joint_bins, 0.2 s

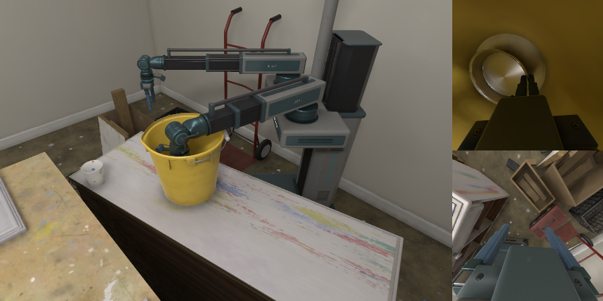R joints 0 148 194 0 -90 0, 793 -170 62, 0 0 -100, 0 -100 0, 80. L joints 33 90 86 2 -91 130, 533 473 62, 0 -4 -100, 29 96 -4, 4. Torso joints 552. Camera 378 1218 794, 0 -80 -61, -100 0 0

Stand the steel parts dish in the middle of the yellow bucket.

128 128 128 128 128 128 255 127 128 128 126 128 129 67 128
